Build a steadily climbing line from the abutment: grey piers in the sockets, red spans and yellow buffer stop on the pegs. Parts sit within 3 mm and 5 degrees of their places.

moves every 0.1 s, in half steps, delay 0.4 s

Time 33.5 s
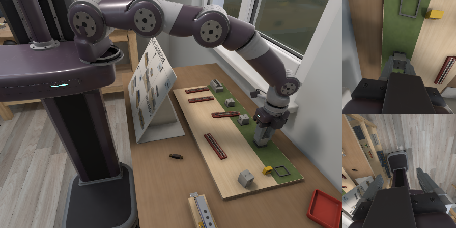C539 R399550313500600499403499477094e363459362 L583632378501600500403501476031e524538386

hold
hold
L496500501500500500513
hold
hold
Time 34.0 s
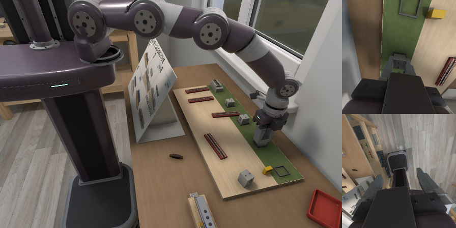C539 R399550313500600499403499477094e363459362 L583633378501600500403501476031e524539386

hold
hold
hold
L498484502
L498468500
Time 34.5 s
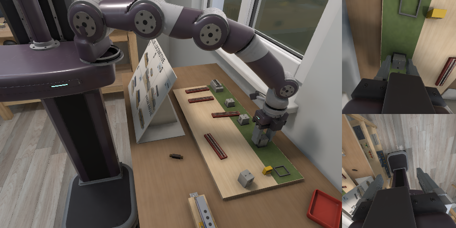C539 R399550313499600499403499477094e363459362 L583633378501600500403501476044e524539386

L492452488500498500500
L479446473500496500500
L464450451500490500500
L448458429500486502504
L441474417499486504500
L440490413499486504500
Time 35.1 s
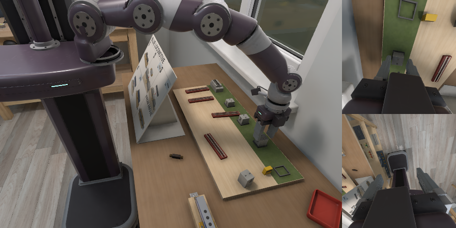C539 R399550313499600499403499477094e363459362 L582627376501600500403501475044e524533385

L440498413500484502500
L438500412500484502500
L442502419500486502500
L450506431500488502500
L467508454500492500500
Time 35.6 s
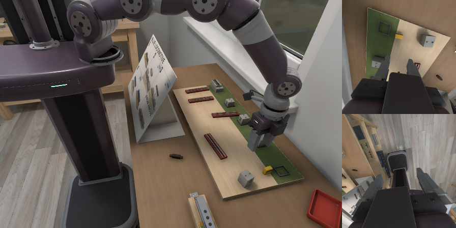C539 R399550313499600499403499477094e363459362 L567620354501600500408501462048e517518371

L482506478500496500500
L493502494
hold
hold
hold
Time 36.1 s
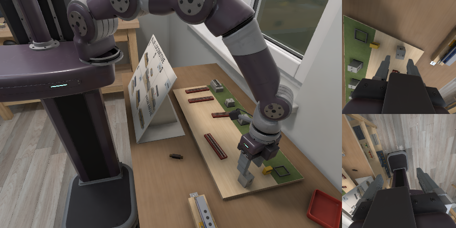C539 R399550313499600500403499477094e363459362 L557622339501600501411501453048e513517361

L498506502
L498514502
L498522502
L500528500
L498530502
L498526502
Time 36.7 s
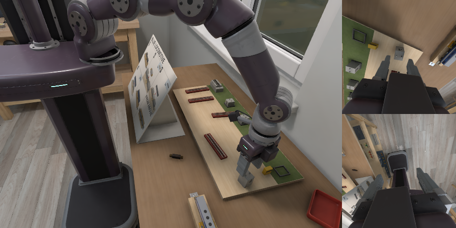C539 R399550313500600500403499477094e363459362 L557623339500600500411500453048e513518361

L498516502
L498510502
L498504502
L498500502
hold
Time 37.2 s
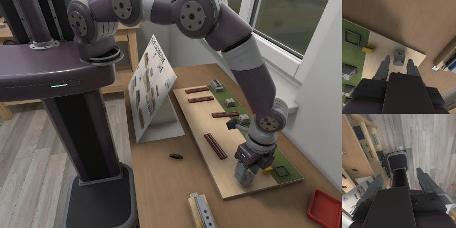C539 R399550313500600499403499477094e363459362 L557631338500600500411500454048e514525361

L498498502498500500469
hold
L498498502500500500500
hold
hold
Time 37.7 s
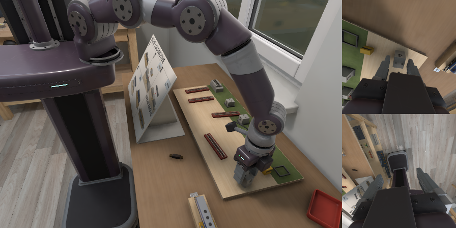C539 R399550313500600499403499477094e363459362 L557632338500600500411500454042e514525361

hold
L501484504500496500500
L506468512500490500500
L517450526500474500500
L525440543500456500500
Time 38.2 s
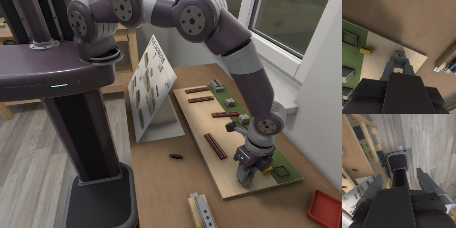C539 R399550313500600500403499477094e363459362 L557632339500600500411500454027e514525361

L535438555500446500500
L538448560500442500500
L538468558502440502500
L538486558502440502500
L538496560500440500500
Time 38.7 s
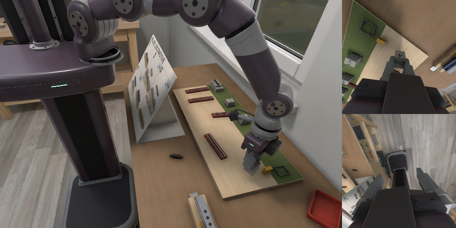C539 R399550313500600500403499477094e363459362 L563620347501600500429500430027e515516367

L538496560500440498500
L538496560500440498500
L538498560500442498500
L535504555500446498500
L530508548500452498500
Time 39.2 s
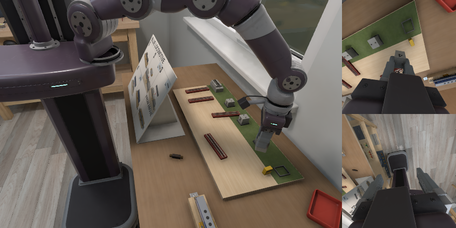C539 R399550313500600500403499477094e363459362 L572616361500600500472500404027e519517375

L520506531500468498500
L511504517500484498500
L501502506500494498500
hold
L498496502500500500500
